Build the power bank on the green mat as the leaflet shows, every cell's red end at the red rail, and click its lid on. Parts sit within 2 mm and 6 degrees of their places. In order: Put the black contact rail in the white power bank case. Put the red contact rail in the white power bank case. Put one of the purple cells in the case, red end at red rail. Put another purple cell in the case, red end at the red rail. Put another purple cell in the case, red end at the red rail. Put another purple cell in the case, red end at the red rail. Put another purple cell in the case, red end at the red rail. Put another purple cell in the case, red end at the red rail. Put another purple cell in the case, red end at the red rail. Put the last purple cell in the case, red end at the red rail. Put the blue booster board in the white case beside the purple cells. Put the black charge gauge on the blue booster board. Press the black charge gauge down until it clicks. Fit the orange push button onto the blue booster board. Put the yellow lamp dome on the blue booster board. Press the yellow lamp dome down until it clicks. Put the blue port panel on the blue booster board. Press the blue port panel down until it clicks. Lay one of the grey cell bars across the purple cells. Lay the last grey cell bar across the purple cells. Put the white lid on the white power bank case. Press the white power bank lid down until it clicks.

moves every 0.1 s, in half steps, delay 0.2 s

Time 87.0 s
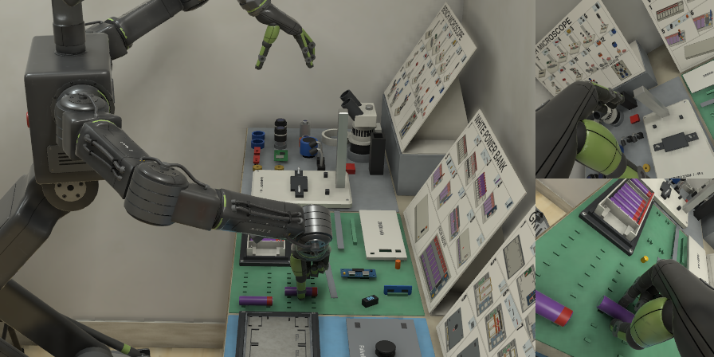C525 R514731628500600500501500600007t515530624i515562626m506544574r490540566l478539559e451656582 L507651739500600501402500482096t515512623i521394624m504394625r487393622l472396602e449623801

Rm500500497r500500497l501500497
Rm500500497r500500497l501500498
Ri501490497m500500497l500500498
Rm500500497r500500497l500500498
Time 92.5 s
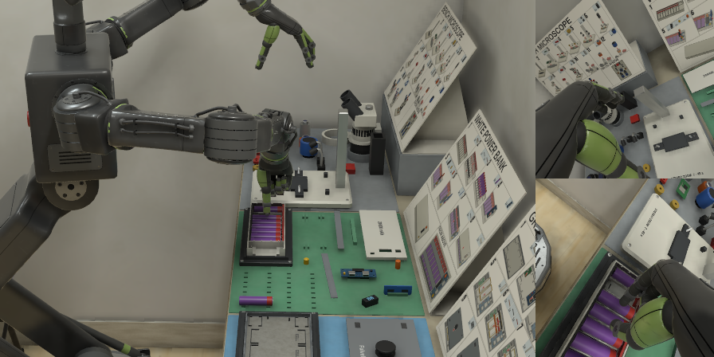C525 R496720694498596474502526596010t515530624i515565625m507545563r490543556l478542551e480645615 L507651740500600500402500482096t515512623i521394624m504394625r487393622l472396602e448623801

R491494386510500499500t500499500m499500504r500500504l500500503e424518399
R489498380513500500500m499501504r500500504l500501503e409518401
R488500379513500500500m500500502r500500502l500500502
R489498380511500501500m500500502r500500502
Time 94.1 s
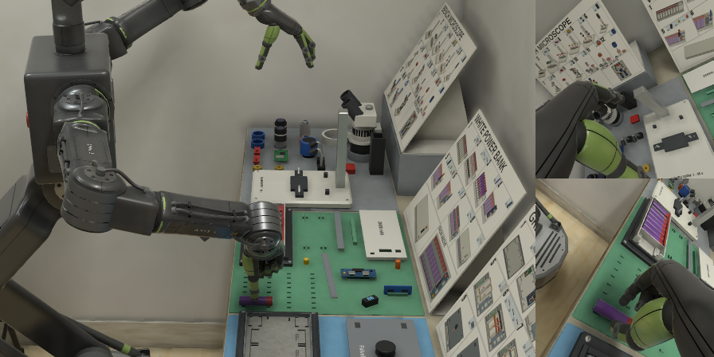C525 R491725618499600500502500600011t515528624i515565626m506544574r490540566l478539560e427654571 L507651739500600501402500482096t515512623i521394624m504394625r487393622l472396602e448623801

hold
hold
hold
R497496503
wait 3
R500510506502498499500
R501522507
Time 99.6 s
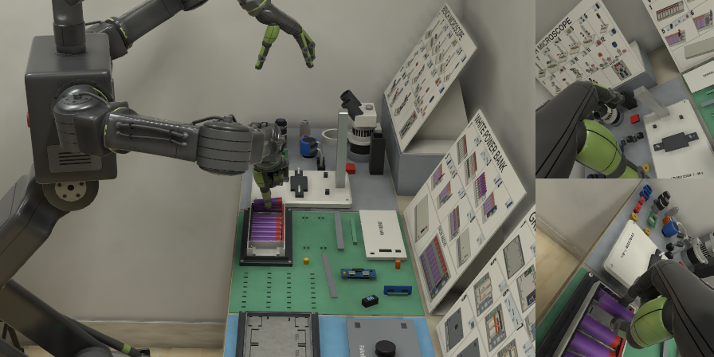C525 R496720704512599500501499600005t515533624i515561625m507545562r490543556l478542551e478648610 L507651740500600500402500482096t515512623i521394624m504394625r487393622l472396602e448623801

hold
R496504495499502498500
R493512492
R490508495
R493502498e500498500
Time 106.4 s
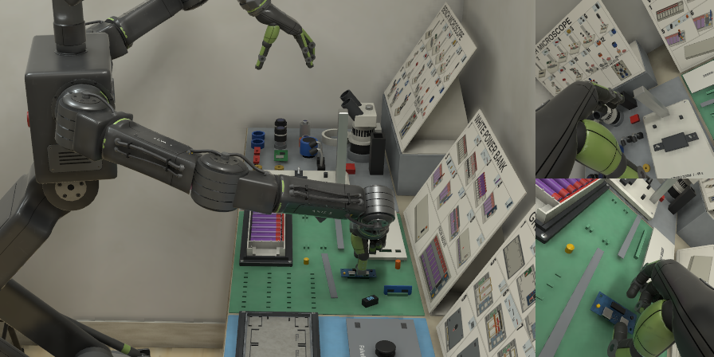C525 R543727645500600504501496600021t516522607i517572607m506544574r490540566l479539559e475663607 L507651739500600501402500482096t515512623i521394624m504394625r487393622l472396602e448623801

R501526507
R500520503
R497510503
hold
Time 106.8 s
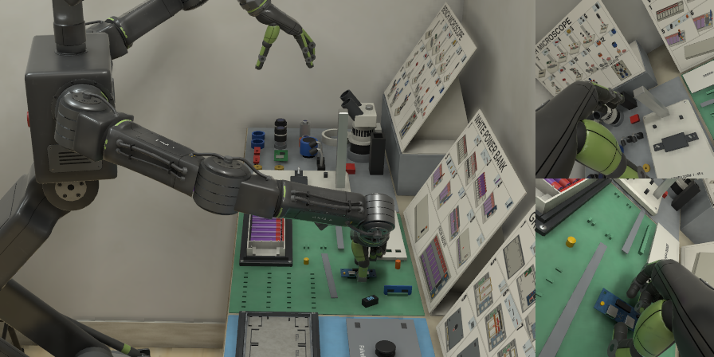C525 R544732646500600504501496600021t516522607i517572607m506544574r490540566l479539559e476665609 L507651739500600501402500482096t515512623i521394624m504394625r487393622l472396602e448623801

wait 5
R497496503
hold
hold
hold
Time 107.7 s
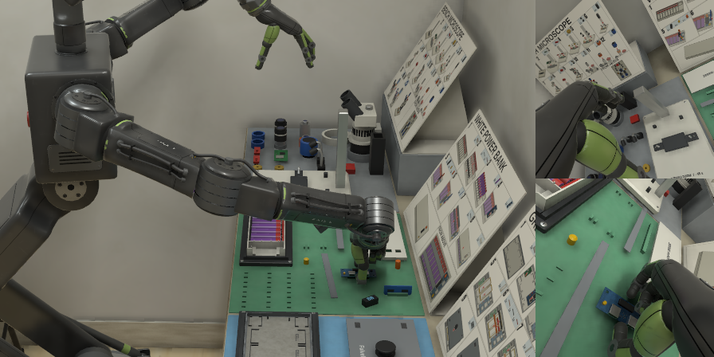C525 R544733646500600504501496600021t516522607i517572607m506544574r490540566l479539559e476666610 L507651739500600501402500482096t515512623i521394624m504394625r487393622l472396602e448623801

Rt501505499i501495500
hold
Rt501504500i501495500
Rt500502500i500495500
Rt500498500i499500500
Rt500500499i500498499m500500499r500500499l500500499
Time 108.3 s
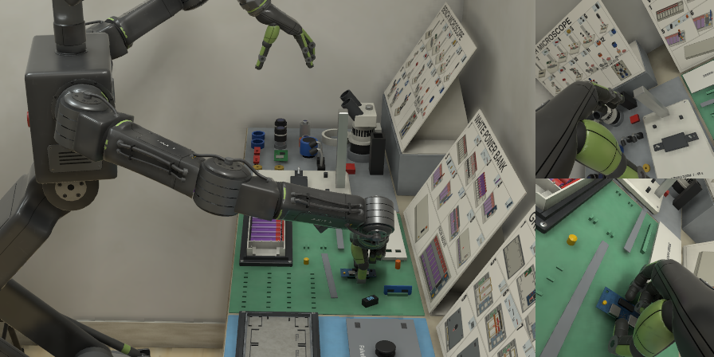C525 R544733646500600504501496600014t517526606i518567607m506544574r490540566l479539559e476666610 L507651739500600501402500482096t515512623i521394624m504394625r487393622l472396602e448623801

Rt500501499i501497499m500500497r500500497l500500497
Rt500503499i501496499l501500497
Rt500503499i500496499m500500497r500500497
Rt500504501i500496501m500500503r500500503l500500503
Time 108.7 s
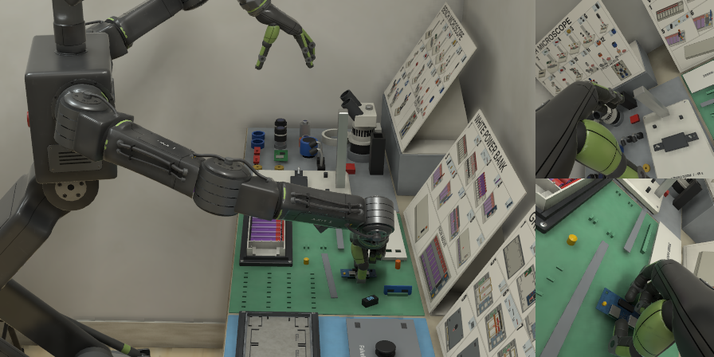C525 R544733646500600504501496600013t517526606i518565607m506544573r490540565l478539558e476666610 L507651739500600501402500482096t515512623i521394624m504394625r487393622l472396602e448623801

Rt500504501
Ri500501501
Rt501504500
hold
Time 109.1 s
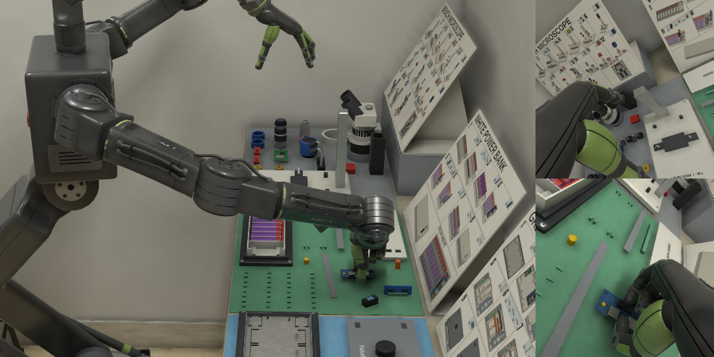C525 R544733646500600504501496600007t517530606i518561608m506543573r490540565l479539559e476666610 L507651739500600501402500482096t515512623i521394624m504394625r487393622l472396602e448623801

Rt500504500
hold
Rt500503500
hold
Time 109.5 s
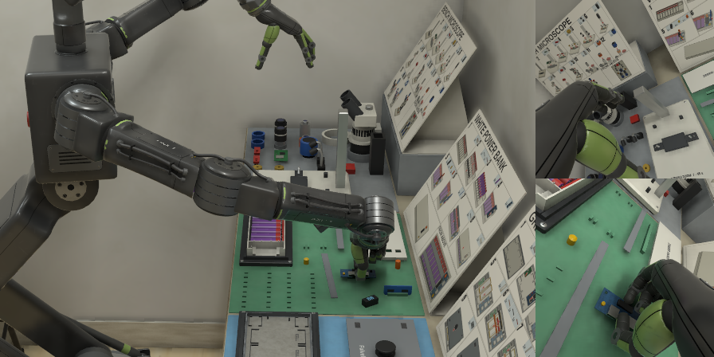C525 R544733646500600504501496600004t518534606i518562608m506544574r490540566l478539560e476666610 L507651739500600501402500482096t515512623i521394624m504394625r487393622l472396602e448623801

Rt500498500i500499500
Rt500500499i500496499m500500497r500500497l501500498
hold
Rt500502499i500496499m500500497r500500497l501500497
Rm500500497r500500497
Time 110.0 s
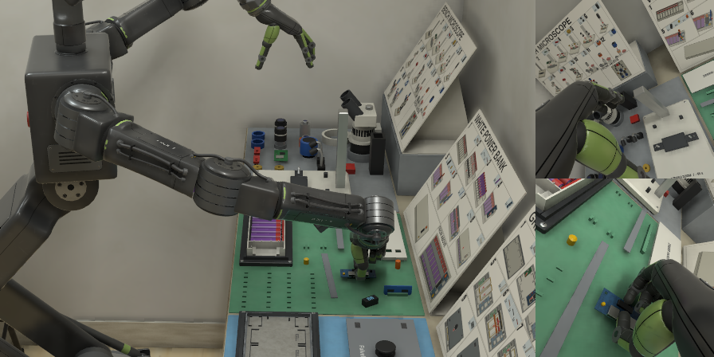C525 R544733646500600504501496600002t517535606i518561607m506544574r490540566l479539560e476666610 L507651739500600501402500482096t515512623i521394624m504394625r487393622l472396602e448623801

Rt500502499i500498499m500500497r500500497l500500498
Rm500500497r500500497l500500498
Rt501500500i500500499r500500499
Rt500494502i499506501m500500502r500500502l500500501
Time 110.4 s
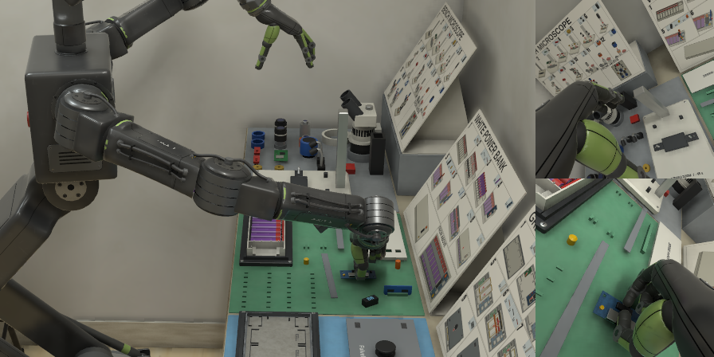C525 R544733646500600504501496600000t517537605i519558607m506544569r490540562l479539556e476666610 L507651739500600501402500482096t515512623i521394624m504394625r487393622l472396602e448623801

Rt499488503i498512502m500500502r500500504l500500503
Rt499487502i498513501m500500502r500500504l500500503
Rt499489500m500500505r500501503
Rr500500502l500500502
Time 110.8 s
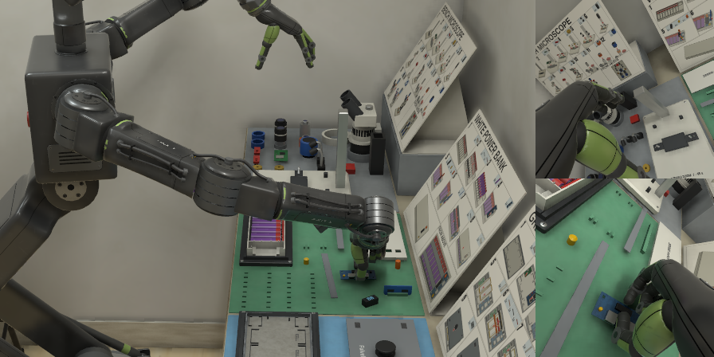C525 R544733646500600504501496600003t518534606i518561607m507543569r490540562l479539556e476666610 L507651739500600501402500482096t515512623i521394624m504394625r487393622l472396602e448623801

Rt500498499i500501500
hold
Rt500501500
R496494501
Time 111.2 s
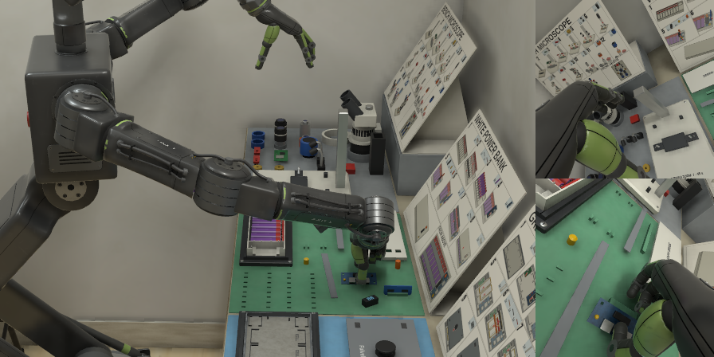C525 R544733646500600504501496600021t517522606i517572607m507543574r490540566l478539560e476666610 L507651739500600501402500482096t515512623i521394624m504394625r487393622l472396602e448623801

R497484500e502488499
R498468501e502480496
R497464503e500482494
R497472500
R499486498
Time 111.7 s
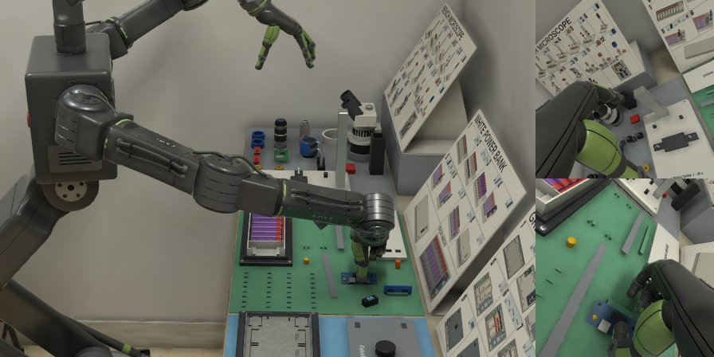C525 R544730646500600504501496600020t517523606i517572607m507543574r490540566l478539560e476664609 L507651739500600501402500482096t515512623i521394624m504394625r487393622l472396602e448623801

R500492500
hold
hold
R496498501500502500500
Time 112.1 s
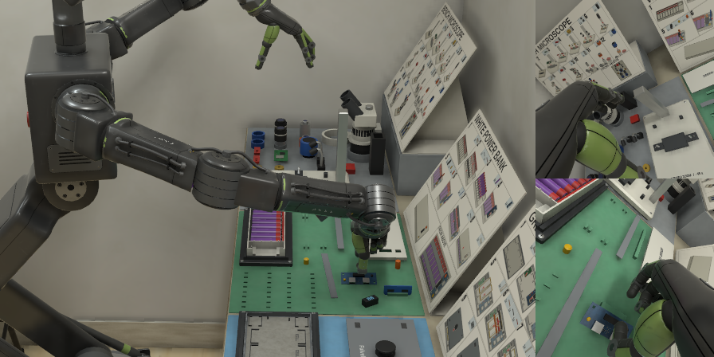C525 R544727646500600504501496600020t517523606i517572607m507543574r490540566l478539560e476662608 L507651739500600501402500482096t515512623i521394624m504394625r487393622l472396602e448623801

hold
hold
R498496491t500498500i500502500
R496498480497500500500
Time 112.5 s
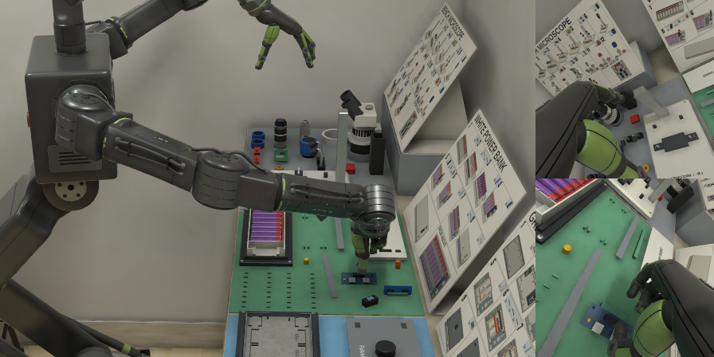C525 R544727646500600504502496600020t517523606i517572607m507543574r490540566l478539560e476662608 L507651739500600501402500482096t515512623i521394624m504394625r487393622l472396602e448623801

R496500480494500500500
R495502485
R496502493497500500500
hold
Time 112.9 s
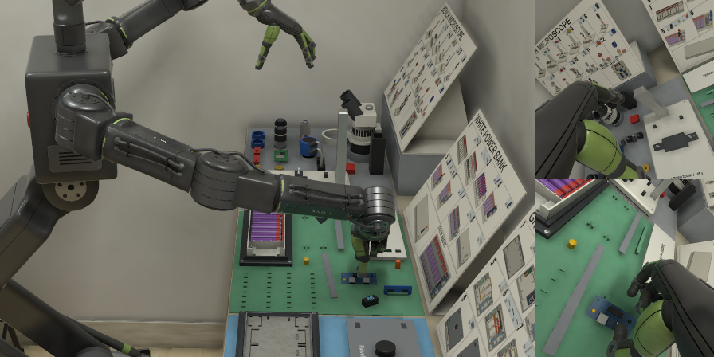C525 R544727642500600502502498600023t517521606i517573607m507543574r490540566l478539560e475662607 L507651739500600501402500482096t515512623i521394624m504394625r487393622l472396602e448623801

hold
hold
R500506503500498500500
R501516504
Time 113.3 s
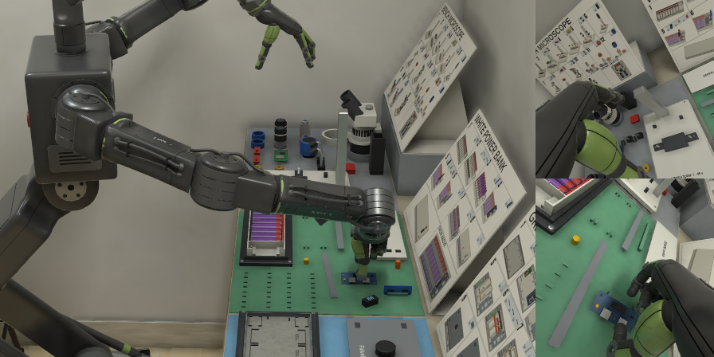C525 R544728641500600501502499600023t517521606i517574607m507543574r490540566l478539560e475662607 L507651739500600501402500482096t515512623i521394624m504394625r487393622l472396602e448623801

R498520504500498500500
R497516503
R497508503
R497502500
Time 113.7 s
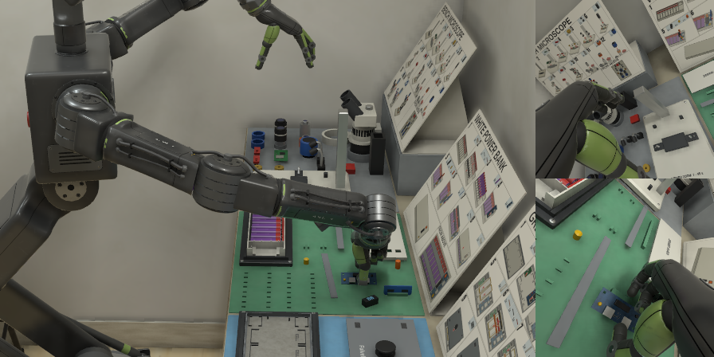C525 R544732641500600501501499600023t517521606i517574607m507543574r490540566l478539560e476664609 L507651739500600501402500482096t515512623i521394624m504394625r487393622l472396602e448623801

R498500494
R497498487
R497496484
R497496484
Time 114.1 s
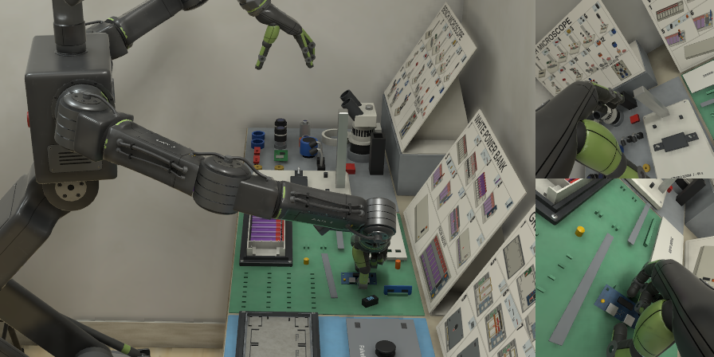C525 R544733641500600501501499600023t517521606i517574607m507543574r490540566l478539560e476665609 L507651739500600501402500482096t515512623i521394624m504394625r487393622l472396602e448623801

R496498490
R497496497
R498492507
R499488511
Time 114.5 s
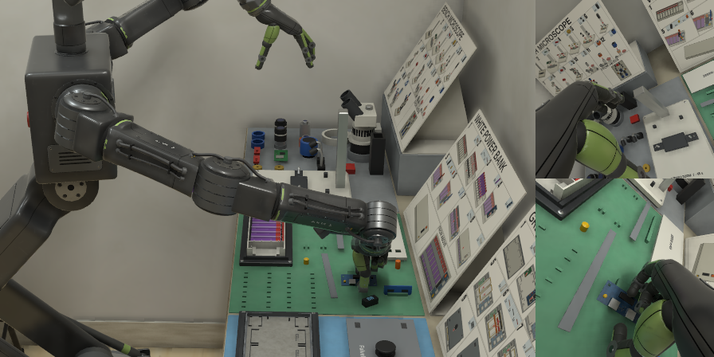C525 R544733638500600501501499600023t517521606i517574607m507543574r490540566l478539560e476666609 L507651739500600501402500482096t515512623i521394624m504394625r487393622l472396602e448623801

R497480508
R497474503
R497480500
hold
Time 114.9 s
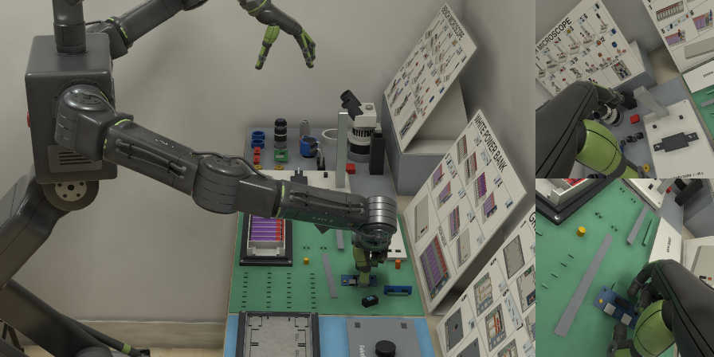C525 R544730639500600501501499600023t517521606i517574607m507543574r490540566l478539560e476665609 L507651739500600501402500482096t515512623i521394624m504394625r487393622l472396602e448623801

R497498503
hold
hold
hold
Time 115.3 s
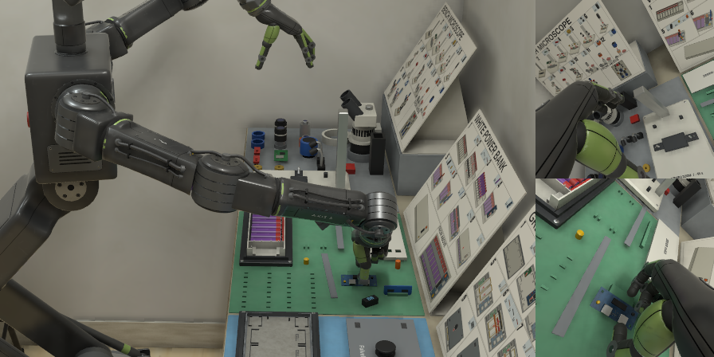C525 R544729639500600501501499600023t517521606i517574607m507543574r490540566l478539560e475664608 L507651739500600501402500482096t515512623i521394624m504394625r487393622l472396602e448623801

R498504504
R498514507
R497516505
R497512503
R497506503
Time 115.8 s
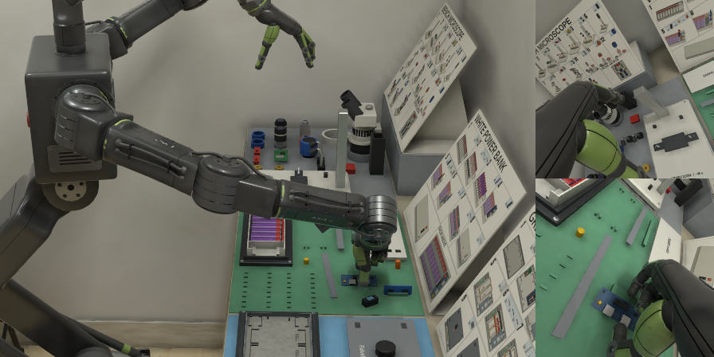C525 R544731639500600501501499600023t517521606i517574607m507543574r490540566l478539560e476665609 L507651739500600501402500482096t515512623i521394624m504394625r487393622l472396602e448623801

R497502503
hold
hold
hold
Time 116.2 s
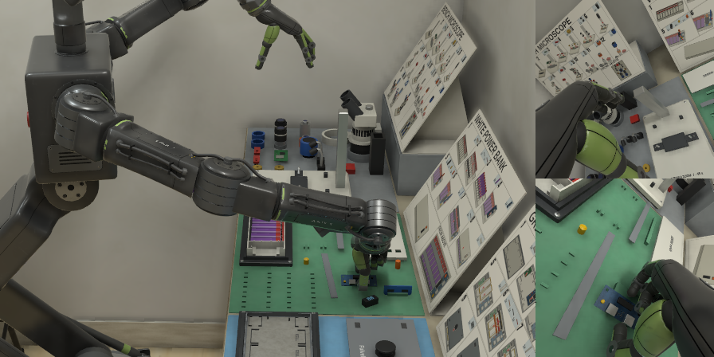C525 R544733640500600501501499600023t517521606i517574607m507543574r490540566l478539560e476666609 L507651739500600501402500482096t515512623i521394624m504394625r487393622l472396602e448623801

R498498501
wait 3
R496498501
hold
hold
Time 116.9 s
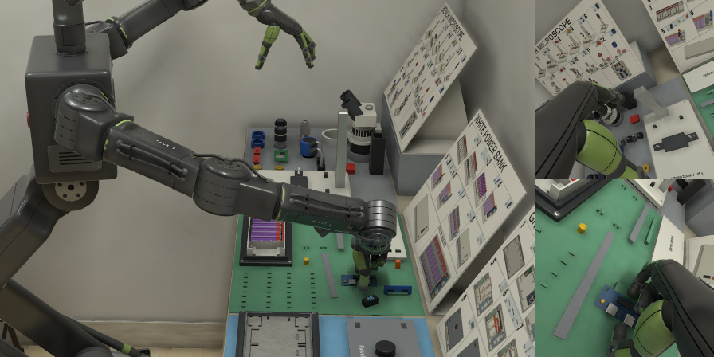C525 R544733640500600501501499600023t517521606i517574607m507543574r490540566l478539560e476666610 L507651739500600501402500482096t515512623i521394624m504394625r487393622l472396602e448623801

R498498501
hold
hold
R497498497e504494505
R496498493
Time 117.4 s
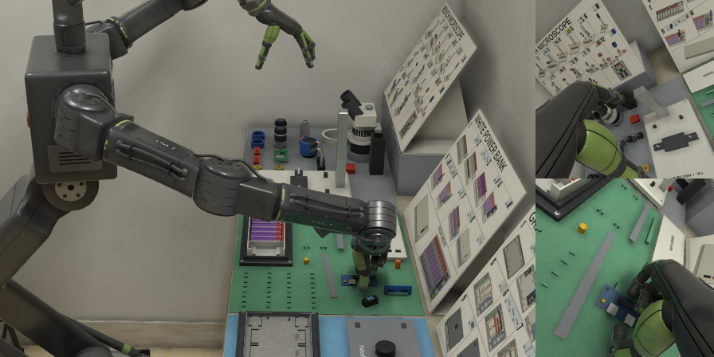C525 R544733640500600501501499600023t517521606i517573607m507543574r490540566l478539560e476666610 L507651739500600501402500482096t515512623i521394624m504394625r487393622l472396602e448623801

R496498490i499500501
R496498490
R498500491
R498500494
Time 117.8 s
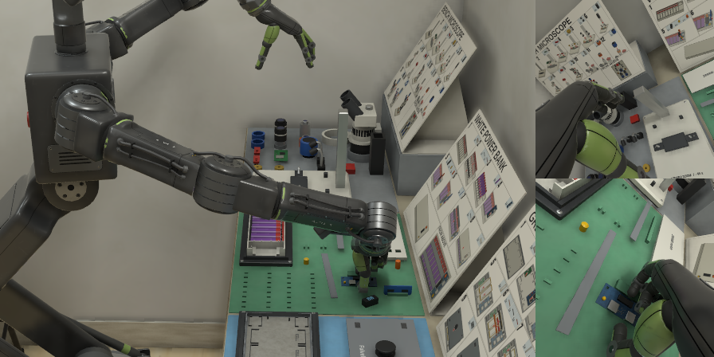C525 R544734638500600501501499600023t517521606i517574607m507543574r490540566l478539560e476665610 L507651739500600501402500482096t515512623i521394624m504394625r487393622l472396602e448623801

hold
hold
R495494504
R497488505
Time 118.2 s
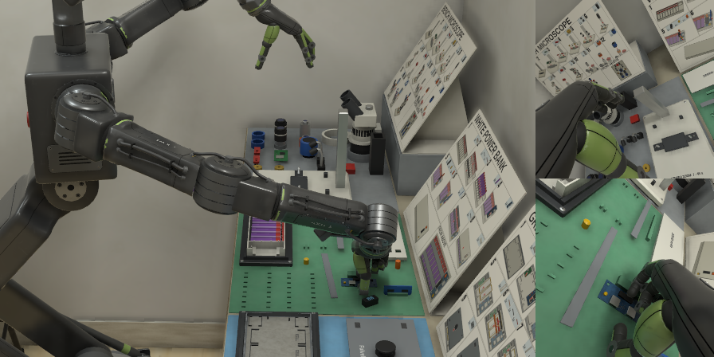C525 R544734637500600501501499600023t517521606i516574608m507543574r490540566l478539560e476666610 L507651739500600501402500482096t515512623i521394624m504394625r487393622l472396602e448623801

R498478504
R498474504
R497480505
R497490503
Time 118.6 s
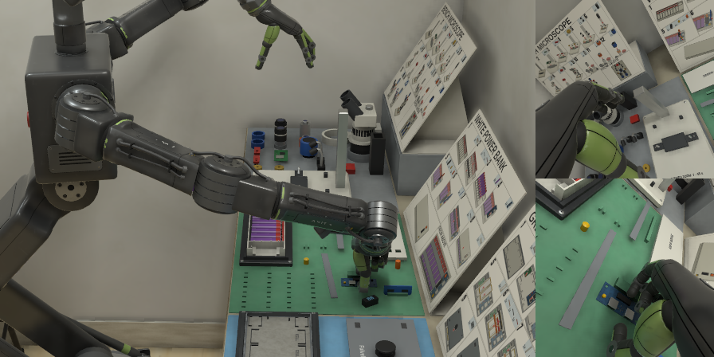C525 R544732637500600501501499600023t517521606i516574608m507543574r490540566l478539560e476665609 L507651739500600501402500482096t515512623i521394624m504394625r487393622l472396602e448623801

hold
hold
R481492509500502500500t500501500i500499499
R464488513
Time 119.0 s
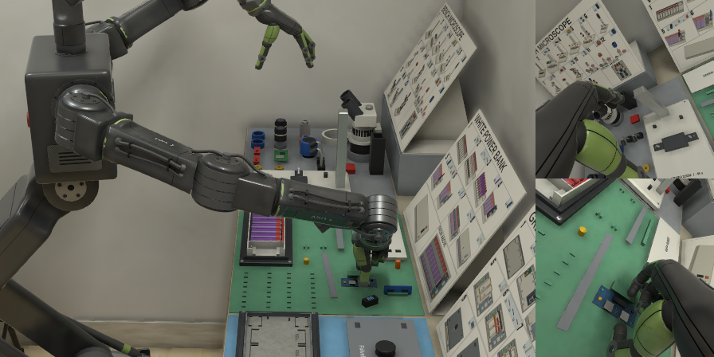C525 R544730637500600501501499600023t517521606i516574608m507543574r490540566l478539560e476663608 L507651739500600501402500482096t515512623i521394624m504394625r487393622l472396602e448623801

R459492514499504498500i500499500
R466500513
R481502509
R493500504
